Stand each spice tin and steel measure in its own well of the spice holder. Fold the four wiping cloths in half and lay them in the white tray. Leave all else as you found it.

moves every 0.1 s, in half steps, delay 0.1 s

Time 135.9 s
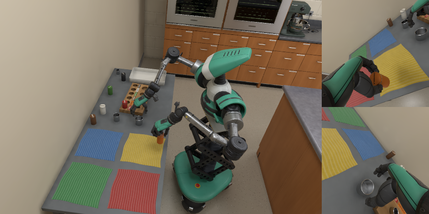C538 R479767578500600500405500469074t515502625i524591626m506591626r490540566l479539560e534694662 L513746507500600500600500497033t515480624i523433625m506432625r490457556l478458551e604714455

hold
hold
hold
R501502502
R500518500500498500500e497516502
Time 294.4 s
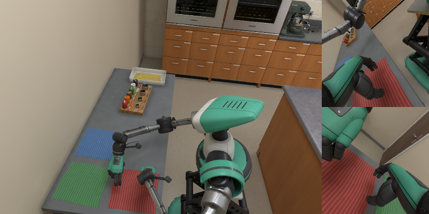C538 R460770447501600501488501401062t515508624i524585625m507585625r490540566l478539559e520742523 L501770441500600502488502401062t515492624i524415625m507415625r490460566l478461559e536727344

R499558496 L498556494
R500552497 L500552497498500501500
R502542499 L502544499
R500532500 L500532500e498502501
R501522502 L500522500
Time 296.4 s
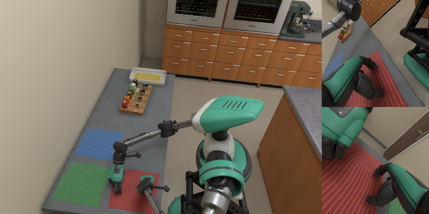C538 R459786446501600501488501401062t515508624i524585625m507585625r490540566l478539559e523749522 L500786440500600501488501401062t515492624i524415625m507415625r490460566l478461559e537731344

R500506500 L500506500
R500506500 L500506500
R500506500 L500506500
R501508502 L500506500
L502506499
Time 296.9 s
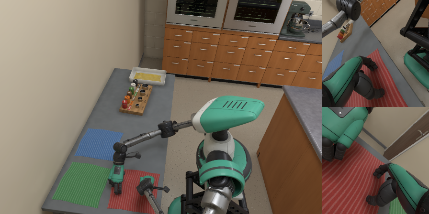C538 R459787446500600500488500401061t515508624i524585625m507585625r490540566l478539559e523749522 L500788440500600501488501401062t515492624i524415625m507415625r490460566l478461559e537732344

Lm499500500
R500508500m500501501 L500506500
hold
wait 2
R500508503501500502500m500502501
R500508503500500503500 Lm500499501
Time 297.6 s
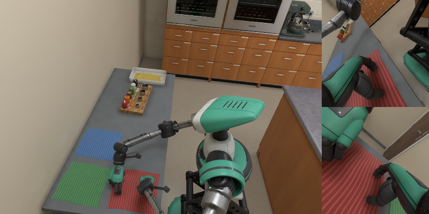C538 R459787446500600500488500401062t515508624i524585625m506584625r490540566l478539559e523750522 L500788440500600501488501401062t515492624i524415625m506415625r490460566l478461559e537732344

R501508502500500503500m499503501
Rm499503501 Li500499501m500498501
hold
Rm500503501 Lt501498500i500499500
hold
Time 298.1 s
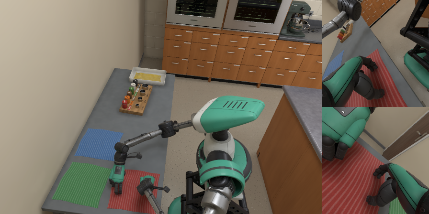C538 R459787446498600499488499401061t514508624i524585625m506584625r490540566l478539559e524750523 L500788440500600502488502401062t515492624i524415626m506415625r490460566l478461559e537732344

hold
Rt501506500i500494500m500496500 Lt501494500i500504500m500505500
Rm500495500
Ri500495500 Li500505500
Ri500495500 Lt500494500i500505500m500505500
Ri500495500m500495500 Li500505500m500505500
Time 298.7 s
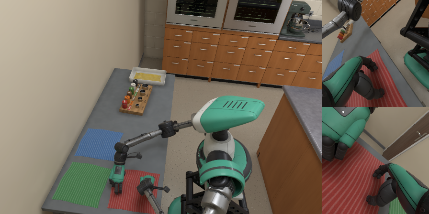C538 R459787446498600499488499401058t515509624i524579625m506584625r490540566l478539559e524750523 L500788441500600502488502401059t515492624i524418626m506416626r490460566l478461559e537732344

Rt500501500i500495500m501500500 Li500505500
Ri500495500 Lt500494500i500505500m500505500
R500508503i500495500 Li500505500m500505500
Li500506500m500506500
Ri499494500 L499506496t501495500i500506499
Rt500506500i499498500m499498500 Lt501495500i500506499m500506499
Rt501510500i499495499m499496499r500500498l501500499 Lt501495500i500506499m500501499
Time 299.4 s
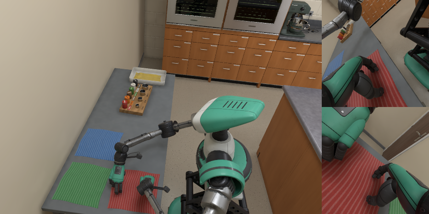C538 R459787446498600499488499401056t515509624i524575626m507583625r490540566l478539559e524750523 L500788441500600502488502401051t514488624i524425626m506420626r490460566l478461559e537732344

Rt501514499i499493498m500494499r500500497l501500497 Lt501495500i500504500
Rt501513499m500495499r500500497 Lt501495500i500504500m500499500
Rt501513499i500495499m500496500r500500497l501500498 Lt501495500
Rt501513499i500497500m500496500r500500497l501500498 Lt501494500i500504500
Ri500497500r500500497l500500498
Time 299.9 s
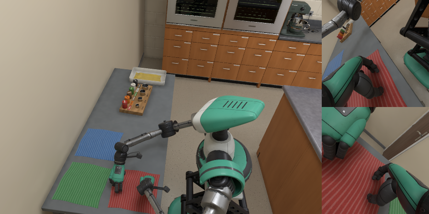C538 R459787447498600500488500401043t515514624i523568624m506577624r490540563l479539556e524750523 L500788440500600501488501401045t514487624i524431625m506421625r490460566l478461559e537732344

R499500498500500500500t500499500i501500501m500498501r500500504l500499504 L499500498t501499500i499505500
Rt500499500i501499501m500497501 Li499506500
Ri500498501m500496501l500500504 Li500506500
Ri500497500m500496500 Li500506500
Ri500496500m500495500 Li500507499
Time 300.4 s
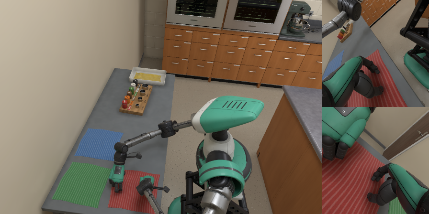C538 R459787446498600500488500401038t515515624i524565625m506572625r490540566l479539559e524750523 L500787440500600501488501401041t515485624i524436626m506421625r490460566l478461559e537732344

Ri500496500m500495500 Li500507499
Rt500506500i500510500m500504500 Lt500495500i500490500m500505500
R500506500i500513500 L500504500t500495500i499481499
R500508500i500514500m500506500 L500506500t500494500i499479499
R500508500t500504500i500509500m500505500 Li499485499
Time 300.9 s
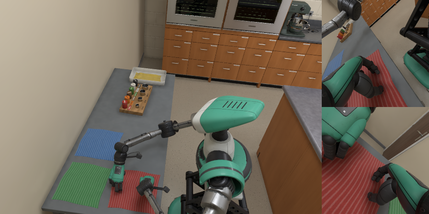C538 R459787446498600500488500401037t515518624i524569625m506571625r490540566l479539560e524750523 L500788440500600501489501401040t515484625i524432625m506425625r490460566l478461559e537731344

Rt500504500i500506500 Li500498500
Rt500505500i500500501m500498500 Lt500491499i500507501m500502500r500500499l500499499
Rt501509499i500494500m500495499r500501498l500500498 Lt501487498i500511500m500504499r500500497l501500497
Rt501513498i500492500m500493499r500500497 Lt501486498i500509500m500505499l501499497
Rl501500497 Li500507499m500504499r500500497
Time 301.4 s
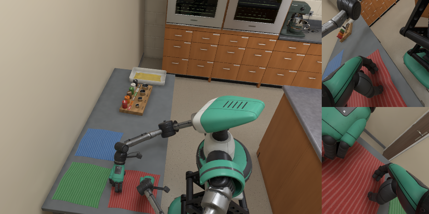C538 R459787446498600500488500401039t515520624i524576625m506572625r490540565l479539559e524750523 L500788440500600501489501401039t515480624i523425625m506428625r490460564l479461558e537731344

Ri499493499m500497500r500500497 Lt500496500r500500497l501499498
Rt499492501i500499500m500505501r500500502l500500502 Lt500501500m500501500l500500498
Rt499490502i500499500r500500502l500500502 Lt500503501i500504500m500500501r500499497l500500498
Lt500504501r500499499
Rt500495501i500498500r500500502l500500501 L499506498l500500501
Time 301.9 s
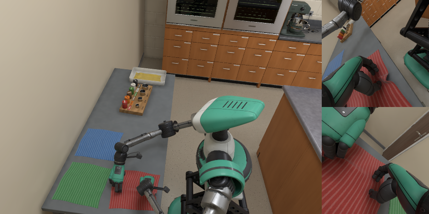C538 R459787446498600499488499401033t515525624i524574625m506571625r491540564l479539558e524750523 L500788440500600502489502401026t516471623i524428625m506431624r490460560l479460554e537732344

R500508503497500500500t500495501 L499506498500500500500i500503500r500500502
R501508504493500500500t500494501l500500501 L499506496503500500500r500500503l500500502
Rt500493501 L499508496t499504501l500500502
R500510503 L499508498r500500502l500500502
Rt500491501i500501500
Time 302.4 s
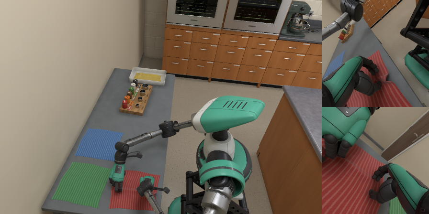C538 R459787446497600496488496401032t515525624i524572625m506573625r491540566l479539559e525752524 L500788440500600504489503401026t516471623i524429625m506431625r491459562l478460556e537732344

Rt500491501 L499506498r500500502l501501501
Rt500490501
Rt501489501 Ll500500501
hold
Rt501488501
Rt500496501i500496500m500497500 Lt500502501i500503500m500501500
Rt500501501i500495500m500496500 Lt500498500i500505499m500503499r499500499l501500499
R500508503502500499500i500495500m500496500 Lt500493499i499508499m500505499r499500497l501500497
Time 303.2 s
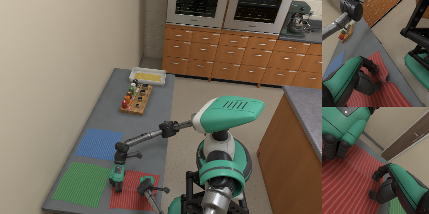C538 R459787446497600496488496401032t515524624i524571625m506571625r491540566l479539560e525751524 L500788440500600503489503401025t515471623i524430626m506432625r490459565l478461558e537732344

Rt500501501i500495500m500496500 Lm500505499
Rt500502500i500495500m500496500 Lt501493498i500505499m500504499r500500497l501500498
Rt500503500i500495500m500496500 Lt501492498i500504499m500503499r500500497l500499498
Rt500504500i500495500m500496500 Lm500503500l500500498
R500506500i500495500m500496500 Lr500499497l500500498
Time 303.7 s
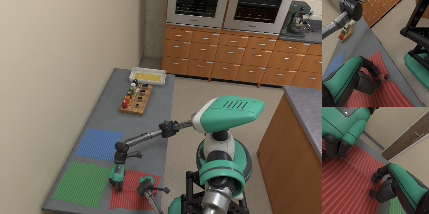C538 R459787447497600497488497401022t515527624i524563626m506565625r491540566l479539560e525751524 L500788440500600503489503401010t516464622i523439624m506438623r490459560l479460555e537732344

Rt500504500i500494500m500496500 Lt500498500i500502500m500502500l500499498
Rt500504500i500494500m500496500 L499504498t500498500i500502500m500502500r500499498l500499498
Rt500505500i500494500m500496500 L499506498i500503500r500499498
Rt500501500i500494500m500496501 Lt500497500m500502500l500499499
Ri500494499m500496500 Li500504500r500499499l500499499
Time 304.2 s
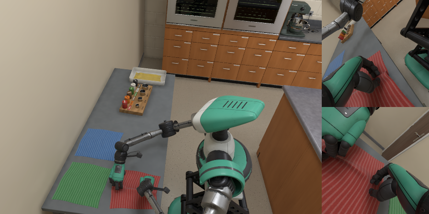C538 R459787447497600497488497401013t515529625i524554626m506558625r491540566l479539560e525751524 L500788441500600504489504401005t516461622i523440624m506441624r490458557l478459552e537732344

Ri500493499m500495500 Lt500497499m500502499
Rm500494500 Lt500496499i499505499m500503499
Rm500495500
Rm500494500
Rt500505499i499500500m500499499 Lt500495499m499503499
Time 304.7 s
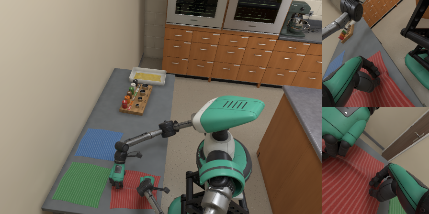C538 R459787447497600497488497401006t515528625i524548625m506551626r491540566l479539560e525751524 L500788441500600504489504401004t516460622i523441625m507442624r490457556l478458551e537732344

Rt500510498i499498499m500498498r500501499l500500499 L498506497
Rt501514497i498496499m499497498r500500497l500500497 Li500505499
Rt501515496i498495498m499496498l501500497 Li500506499m500504499
Rr500500497l501501497
Ri499497499m500498499r500500497l501501498 Lt500494498
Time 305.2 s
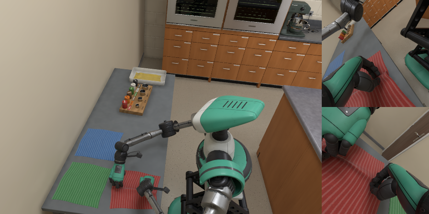C538 R459787447497600497488497401000t515536623i523546624m505546623r491540563l479539557e525751524 L500788441500600504489504401003t516460623i524441625m506443624r490457556l478458551e537732344

R499500498500500500500l500500498 L499500498500500500500i499506498m500504499
Rr499500497l500500498
Rt501507498l500500498
Rr500500497l500501498 Li499504499
Rr500501497l500501498
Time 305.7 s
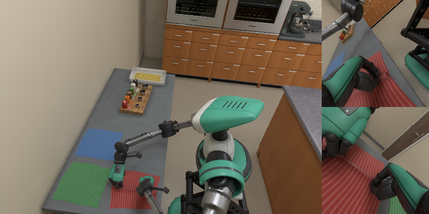C538 R459787447497600497488497401000t515537623i523546624m506545623r490540559l479540553e525751524 L500787440500600504489504401001t516460623i523444625m506444624r490457556l478458551e537732344

hold
Rt501507498i499496498r500501499l500501499 Lt500493498i500504499
Rr500501499l500501499
R500498500 L500500500m500504499
R500494500r499501499 L500498500i499505498
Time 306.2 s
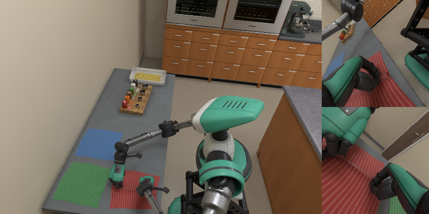C538 R459787447497600497488497401000t515537623i523546624m506546623r490541557l478542551e525751524 L500787440500600504489504401001t516460623i524444625m506444625r490457556l478458551e537732344

R500488500r499502499 L500494500m500504498
R500488500 L500494500
Lt500492498i499504499
Ri499497499m500499500
Ri499499499
Rm500499499 Lt500492497i499505498m500504498
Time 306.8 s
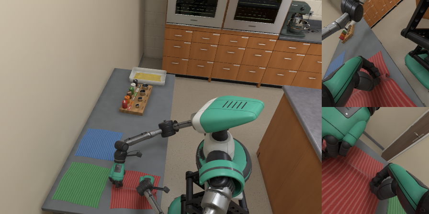C538 R459785447497600497488497401000t515538623i523546624m506546623r490543556l478542551e524751524 L500786440500600504489504401000t516459623i523444625m506445624r490457556l478458551e537731344

Rt500504499i499499499m500500499l500500499
R500498500t500501500i500501501m500503501 L501498502
R500494500t500490502i502511503m501513503r500499502l501499502 L501494502
R502490499t500477502i503527502m501531503r501497505l501497505 L500490500
R502488499t500472501i501530500m500532501r501496507l501498506 L500488500497500500500
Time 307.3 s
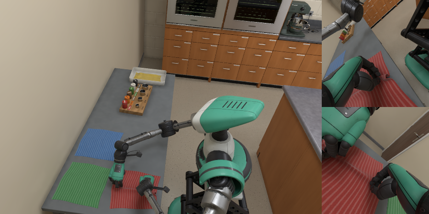C538 R459785447497600497488497401000t515536623i524552626m506551625r490543556l478542551e524750524 L500786441500600504489504401000t516459623i523444625m507445624r490457556l478458551e537731344

R500490497i500523499m500521500r500499507 L501488502
R500490497502500499500i498514498m500511499r500500505l500500503 L501486502
R500490497m500505499r500501503 L500486500497500500500
R500490497l500500502 L500486500
R500492497500498500500 L501488502
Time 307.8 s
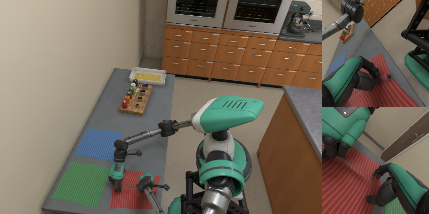C538 R459782446498600498488498401060t515509624i524584626m507584626r490540565l478539558e523749524 L500783440500600502489502401000t516459623i523444625m507445624r490457556l478458551e537730344

R502492499l501500502 L501490502498500501500
R502492499 L500490500
L500492500
R500496500 L500496500499500498500
R500498500
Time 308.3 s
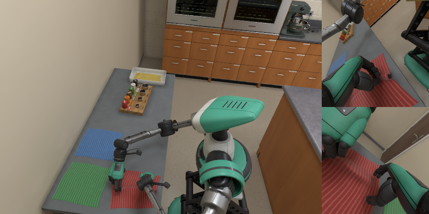C538 R459780446498600498489498401062t515508624i523585626m506585625r490540566l479539560e523748523 L500780441499600501489500401000t516459623i523444625m507445624r490457556l478458551e536730344

hold
hold
hold
R502504499t500499500i500502500m500502500
R502508499t500496500i500505500m500504500
R502512499503500500500
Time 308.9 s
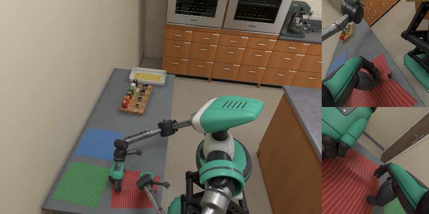C538 R459781445498600498489498401063t515508624i523586626m506586625r490540566l479539560e523748523 L500780441500600500489500401000t516459623i523444625m507445624r490457556l478458551e536730344

R503514500
R504516499
R504516499
R502514499
R502512499
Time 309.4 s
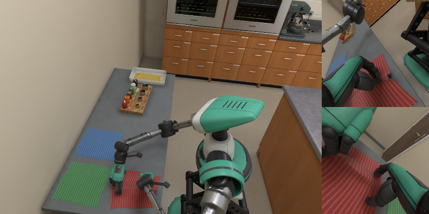C538 R460784445498600499489499401070t515505624i523589626m506589625r490540566l479539560e524750523 L500780441500600500489500401000t516459623i523444625m507445624r490457556l478458551e536730344

R502508499
R502506499
hold
hold
hold
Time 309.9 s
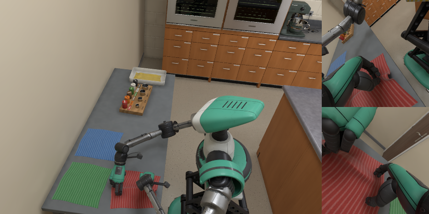C538 R460786445498600499489499401070t515505624i523589626m506589625r490540566l479539560e524751523 L500780441500600500489500401000t516459623i523444625m507445624r490457556l478458551e536730344

hold
R501502502
R501506502
R500508500
R500506500
R500508500
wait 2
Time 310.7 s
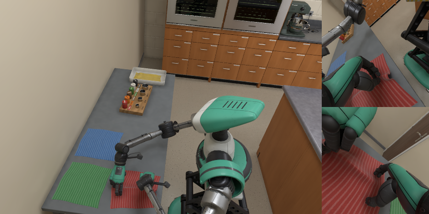C538 R460787445498600499489499401070t515504624i523589626m506588625r490540566l479539560e524751523 L500780441500600500489500401000t516459623i523444625m507445624r490457556l478458551e536730344

Rm500502501
hold
Ri501500500
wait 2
Rt500506500i500496500m500495500
hold
Ri500496500
Rt500502500i500496500m500495500
R500506503i500496500
Ri500495500m500499500
R500508503i500495500
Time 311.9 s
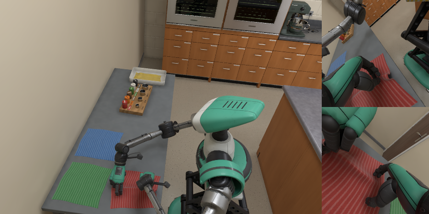C538 R460787445498600499489498401067t515504624i524584626m507587625r490540566l479539560e524751523 L500780441500600500489500401000t516459623i523444625m507445624r490457556l478458551e536730344

Ri500495500 L500498500
hold
Ri499495500
hold
R500508503499500498500
hold
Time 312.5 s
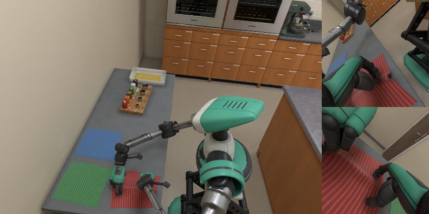C538 R460787445498600498489498401065t515504624i524581626m507587625r490540566l479539560e524751523 L500780440500600500489500401000t516459623i523444625m507445624r490457556l478458551e536730344

R500508503500500500500i500495500
Ri500495500
Ri500494500
R501506502
Rt500504500i500498499m500499500
R500508503t500509501i500496499m500496500r500500499l500500499
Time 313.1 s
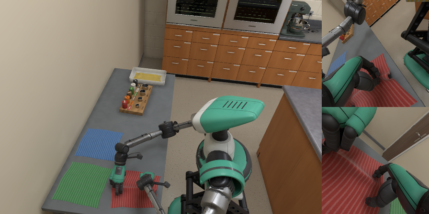C538 R460787445498600498489498401063t515504624i524578626m507587625r490540566l479539560e525751523 L500780441500600500489500401000t516459623i523444625m507445624r490457556l478458551e536730344

Rt500514500i499494499m500494499r500500497l500500497 L500500500
Rt500515500i499494499m500494499
R500508500497500500500t500515499r500500497l501500497
R500508497t500515499i500496500m500497500r500500497
Rt500515499m500497500l501500498
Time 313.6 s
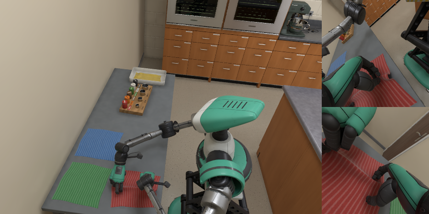C538 R460787446498600499488498401052t516508624i523571624m507580624r490540563l479539557e525751523 L500780441500600500489500401000t516459623i523444625m507445624r490457556l478458551e536730344

R501506494t500515499i500496500m500496500r500500497l500500498
Rt500515499l500500498
Rt501514499i500496500m500497500r499500497l500500498
Rt501513499i500496500m500496500l500501498
Rt501513499r500501498
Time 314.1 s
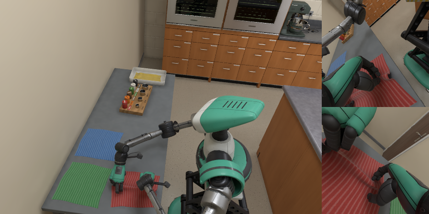C538 R460787446498600498488498401040t515515624i523566625m506575624r490540559l479539553e525751523 L500780441500600500489500401000t516459623i523444625m507445624r490457556l478458551e536730344

Rt501513498i500496499m500496499l500501499
Rt501512498m500497499l500501499
Rt501511499i500497500m500497500r499501499
Ri500497500m500497500l500501499
Rt501509499i500497500r499501499
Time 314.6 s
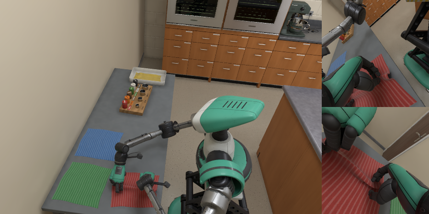C538 R460787445498600498488498401026t515524623i523560624m506570624r490541557l478541551e525751523 L500780441500600500489500401000t516459623i523444625m507445624r490457556l478458551e536730344

Rt501510498i500496499m500497500r500502499
Rt501510498m500497500
Ri500497500m500497500
Rt500508499
Rt500507499i500498500m500498500
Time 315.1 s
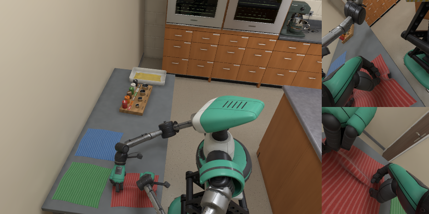C538 R460787445498600498489498401016t516529623i523556624m506565624r490543556l478542551e525751523 L500780441500600500489500401000t516459623i523444625m507445624r490457556l478458551e536730344

Rt500507499i500497500m500498500
Rt500508499m500497500
Rt501508498i499497499
Rt501509498i499496499m500497500
hold
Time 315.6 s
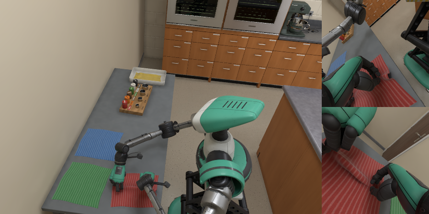C538 R460787445498600497489497401006t516536622i523553624m506561624r490543556l478542551e525752523 L500780441500600500489500401000t516459623i523444625m507445624r490457556l478458551e536730344

Ri500497500m500498500
Rt500504499i500496499m500498499
Rt500505499m500498499
Ri499496499m500498500
hold
Rt500503499i499496499m500498500
